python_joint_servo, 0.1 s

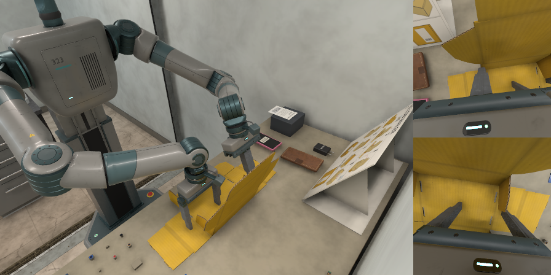R joints 75 7 -95 73 -105 78 -109, 648 37 15, 4 0 -100, -5 -100 0, 120. L joints 55 32 -54 94 46 -91 44, 722 210 90, 35 -2 -93, -5 -100 0, 0. Torso joints 795. Base. Camera 1050 -301 715, -58 56 -60, 73 68 -8
right.servo_j([1.302, 0.117, -1.657, 1.274, -1.839, 1.368, -1.895])
right.gripper.move(0.120)
left.servo_j([0.958, 0.553, -0.946, 1.638, 0.800, -1.580, 0.760])
left.gripper.move(0.000)
torso.move(0.795)
base.move(0.000, 0.000, 0.000)

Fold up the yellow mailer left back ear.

right.servo_j([1.291, 0.116, -1.665, 1.265, -1.857, 1.349, -1.898])
left.servo_j([0.914, 0.583, -0.947, 1.718, 0.778, -1.579, 0.800])
torso.move(0.794)
